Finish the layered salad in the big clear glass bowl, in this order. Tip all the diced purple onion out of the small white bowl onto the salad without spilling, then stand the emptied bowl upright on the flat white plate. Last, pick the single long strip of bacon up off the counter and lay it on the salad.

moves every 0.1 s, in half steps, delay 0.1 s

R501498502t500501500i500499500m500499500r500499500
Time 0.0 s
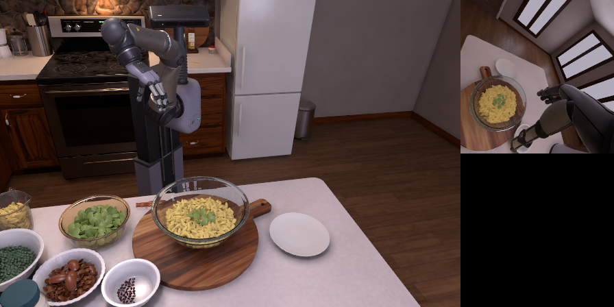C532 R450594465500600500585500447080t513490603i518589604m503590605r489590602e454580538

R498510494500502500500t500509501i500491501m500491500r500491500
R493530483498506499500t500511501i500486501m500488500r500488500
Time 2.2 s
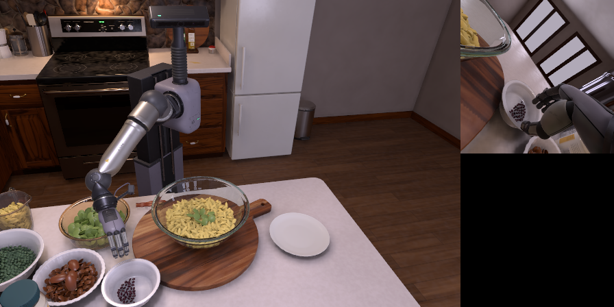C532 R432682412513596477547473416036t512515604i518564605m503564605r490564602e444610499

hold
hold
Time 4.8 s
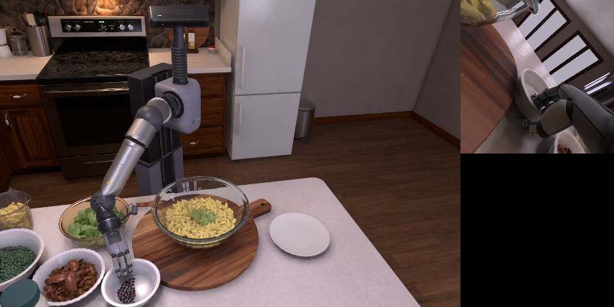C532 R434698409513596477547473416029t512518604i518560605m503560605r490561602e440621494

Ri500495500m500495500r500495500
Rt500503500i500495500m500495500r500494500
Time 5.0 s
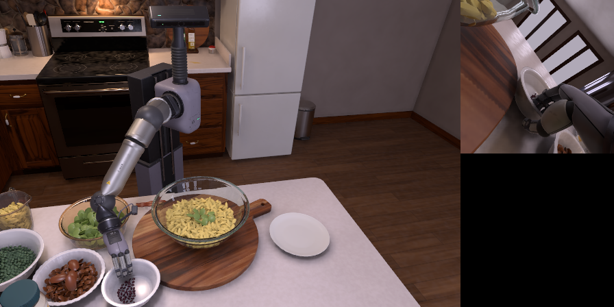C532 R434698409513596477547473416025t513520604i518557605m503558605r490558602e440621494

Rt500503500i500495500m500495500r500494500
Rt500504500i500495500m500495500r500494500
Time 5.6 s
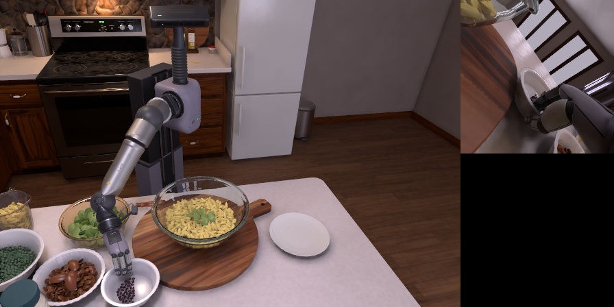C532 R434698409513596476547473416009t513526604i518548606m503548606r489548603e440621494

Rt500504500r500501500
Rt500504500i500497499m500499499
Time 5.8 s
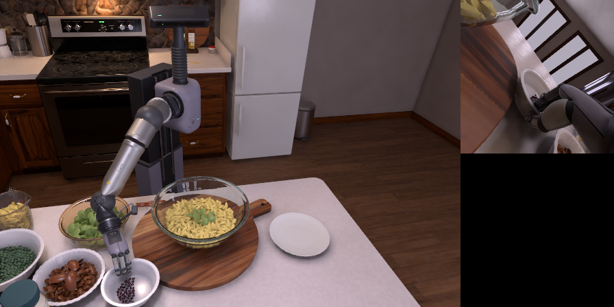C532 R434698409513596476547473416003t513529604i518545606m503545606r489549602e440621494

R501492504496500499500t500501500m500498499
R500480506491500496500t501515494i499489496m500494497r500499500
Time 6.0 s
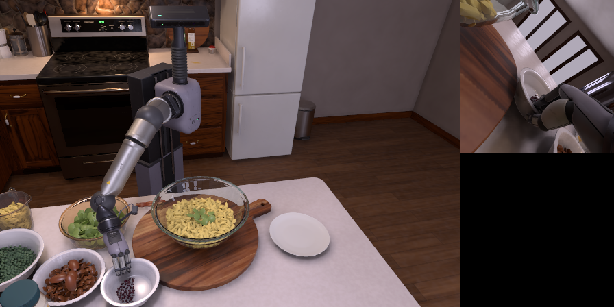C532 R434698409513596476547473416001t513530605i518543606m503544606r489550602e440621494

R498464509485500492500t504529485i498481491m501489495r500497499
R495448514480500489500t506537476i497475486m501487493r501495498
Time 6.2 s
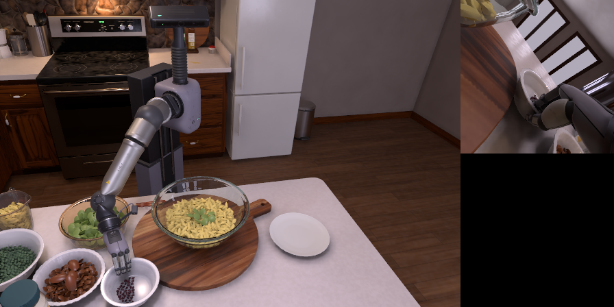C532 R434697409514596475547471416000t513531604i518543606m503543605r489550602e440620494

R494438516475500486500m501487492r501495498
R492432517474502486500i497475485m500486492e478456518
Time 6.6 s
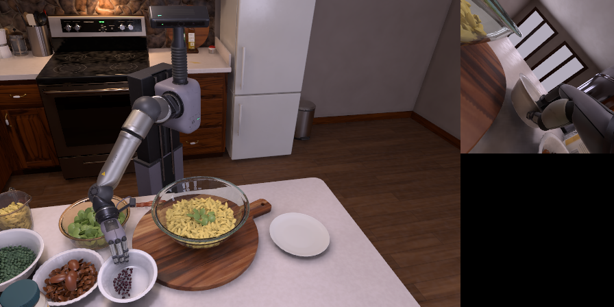C532 R433688411521590463544457421000t513534603i518542606m504542605r490547601e438613497

R496464509485500492500
hold
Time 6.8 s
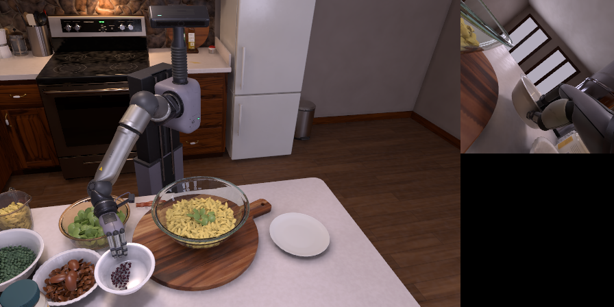C532 R432683411524587457542450424000t514534603i518543606m503542605r490546601e436610498

hold
hold
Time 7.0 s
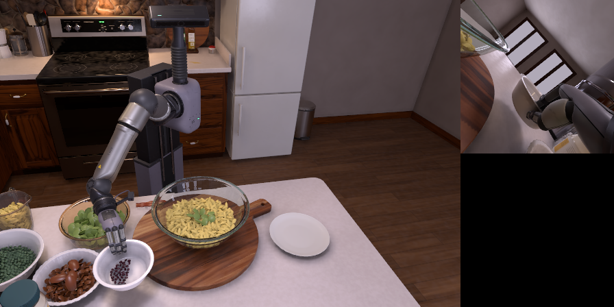C532 R432681412525585454541448425000t514534603i518543606m503542605r490546601e436609499

R501496502
hold
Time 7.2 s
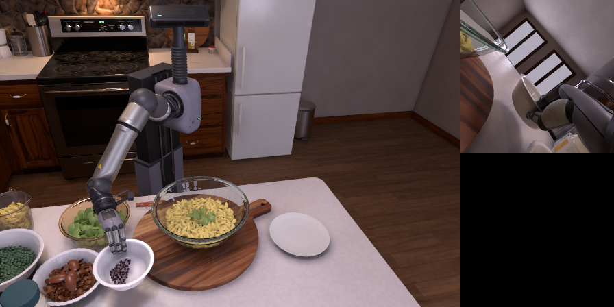C532 R432681412526585454541447426000t514534603i518543606m503542605r490546601e436609499

hold
R501474502
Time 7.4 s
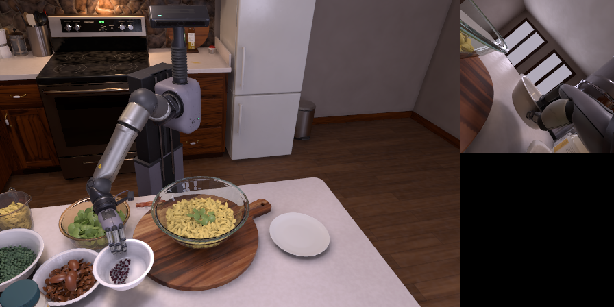C532 R432680412526585454541447426000t514534603i518543606m503542605r490546601e436609499

R501446502498498501500
R501410504
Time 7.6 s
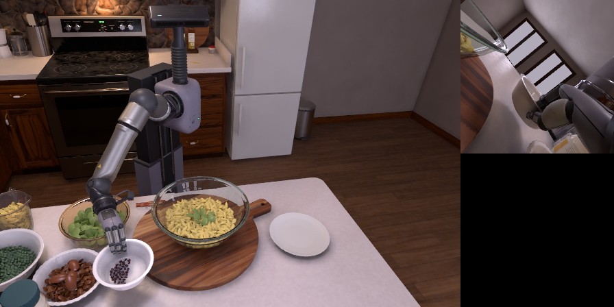C532 R432680412526585454541447425000t514534603i518543606m503542605r490546601e436608499

R504382507496496499500
R515370519499496496500
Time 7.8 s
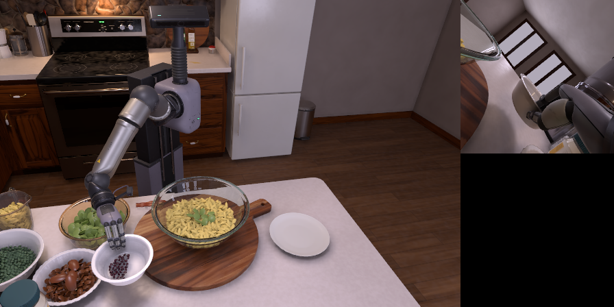C532 R432674412526585454542447426000t514534603i518543606m503542605r490546601e437605501

R528374536504496493500
R550404561511496489500
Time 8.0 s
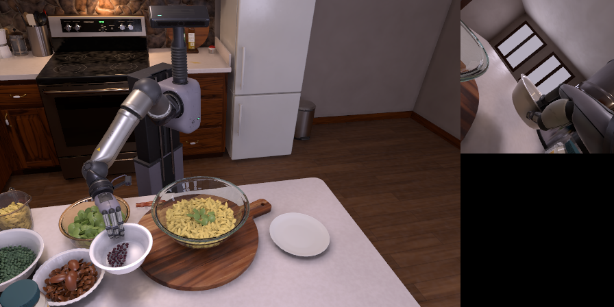C532 R433663412527584453542446427000t514534603i518543606m503542605r490546601e439600505

R570436585517496485500
R583468600520496480500
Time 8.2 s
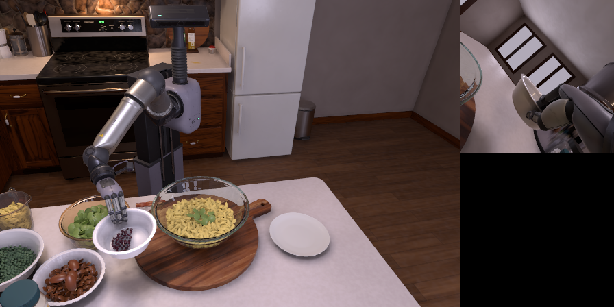C532 R436653416530585456541447426000t514534603i518543606m503542605r490546601e442595510

R589488607523494479500t504534478i497473484e551460567
R591500608525494477500e561472564
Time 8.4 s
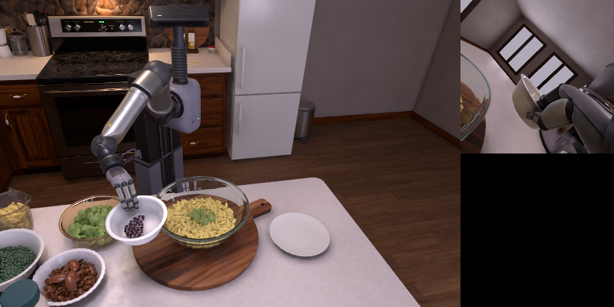C532 R443650425534585461539449423000t514534603i518543606m503542605r490546601e446589516

R591504608525494477500
R593504607525496477500
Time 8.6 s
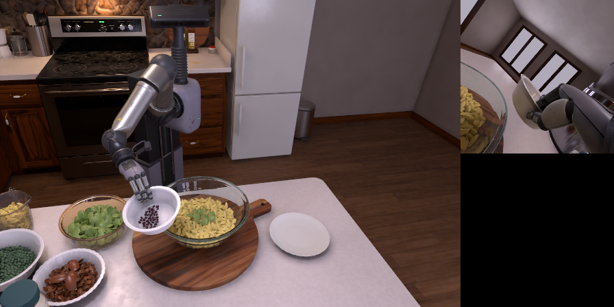C532 R451650434540586468538452421000t513534603i518543606m503542605r490546601e451587522

R591504608525494479500e552482569
R592504610525494479500e560490569
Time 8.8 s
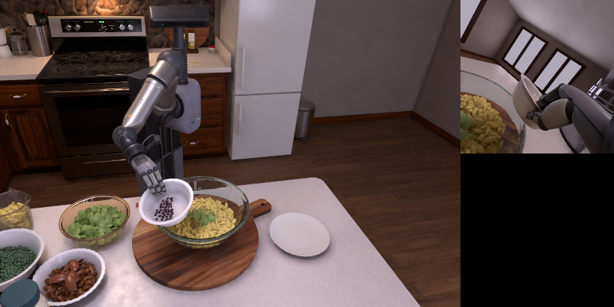C532 R459650443547585474535456418000t513534603i518543606m503542605r490546601e455584528

R592506610525494477500e554494570
R591506608527494476500
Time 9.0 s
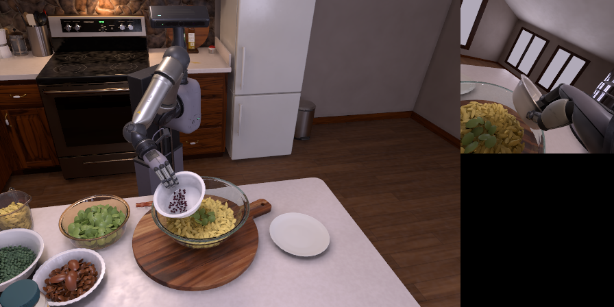C532 R466650452552583481534459415000t513534603i518543606m503542605r490546601e460583534

R586504603530494473500
R571500588533496470500
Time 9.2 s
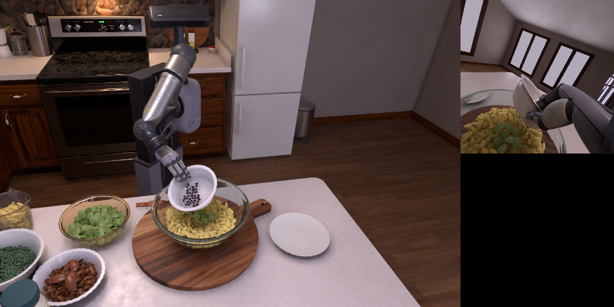C532 R475651461558581488532464413000t513534603i518543606m503542605r490546601e464583541

R556498570535496470500
R537496546537498467500e499500504
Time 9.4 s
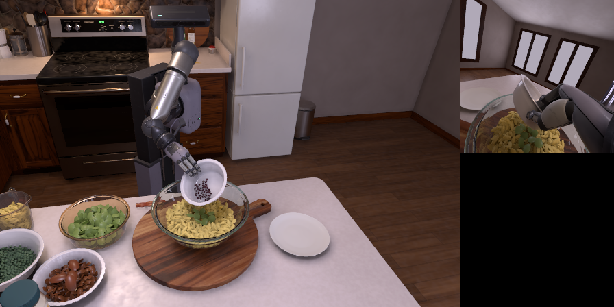C532 R482651470564576496531469410000t513534603i518543606m503542605r490546601e465581546

R521496525537498467500e504506482
R506494507537498469500e509512464
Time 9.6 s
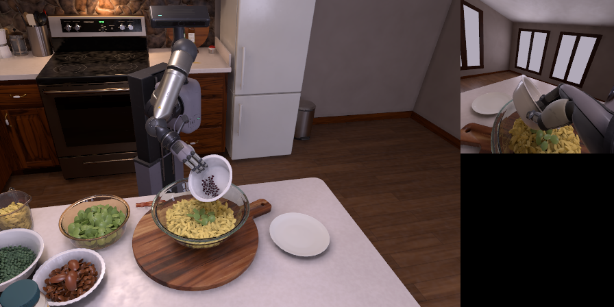C532 R485651475571570504529477407000t513534603i518543606m503542605r490545600e464581547

R496492493539498469500e497510451
R488492487539498469500
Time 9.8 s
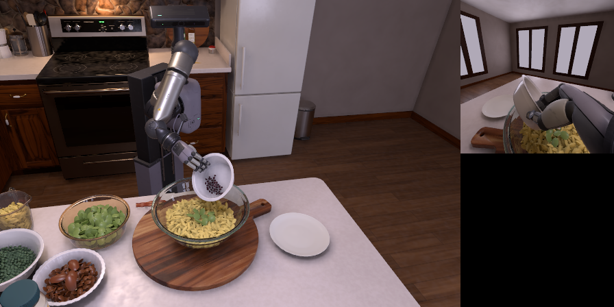C532 R487650476577562512527484405000t514534603i518543606m503541605r490545600e465582545

R485494483539498467500
R483496482537498469500
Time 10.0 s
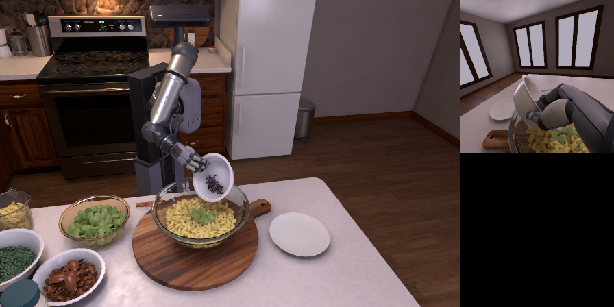C532 R486649475582553519527493404000t514534603i518543606m503541605r490545600e464582540

R483496482537498469500
R482498480537498469500
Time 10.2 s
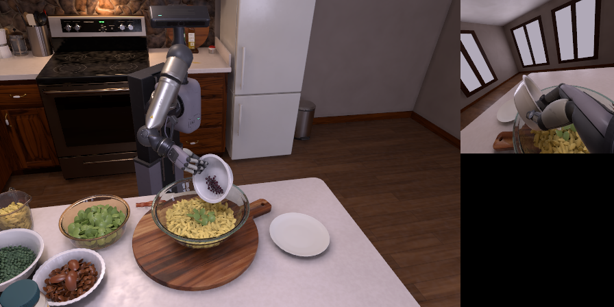C532 R485649473587543525527502404000t514533603i518543606m503541605r490545600e460583535

R482500478537496469500
R479502477537496469500
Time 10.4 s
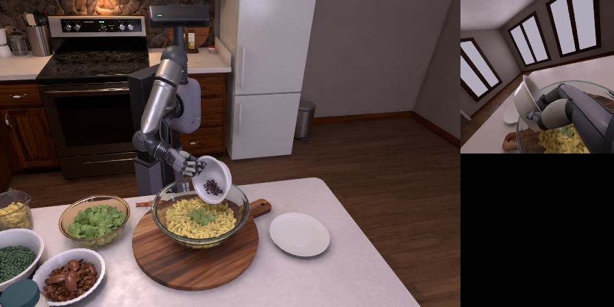C532 R483648472590532530528510405000t514533603i518543606m503541605r490545600e456583530

R479502475537496469500
R476504473537498469500t503534479r500499500
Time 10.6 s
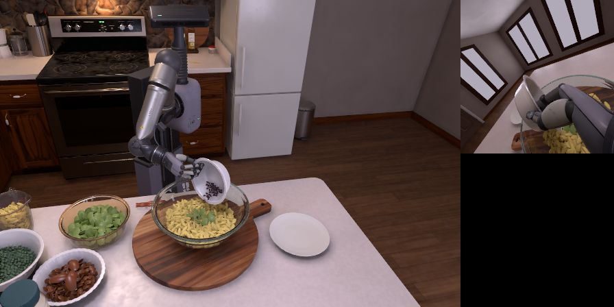C532 R482648470592520534531518407000t514533603i518543606m503541605r490544600e452585525

R476504473537498469500
R476506471537498469500
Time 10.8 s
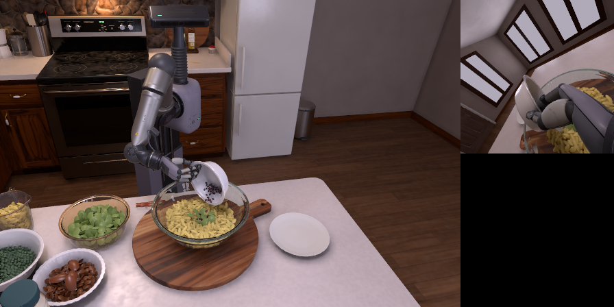C532 R480648467593507537534526409000t514533603i518543606m503541605r490544600e447587520

R476506471537500467500
R475506469537500467500
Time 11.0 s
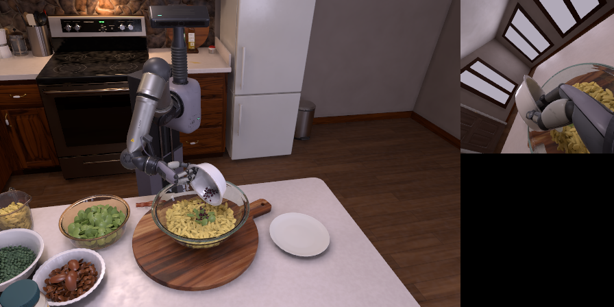C532 R478648465593495537537532413000t514533603i518543606m503541605r490544600e444590516

R476506471535500470500
R479506477531500475500
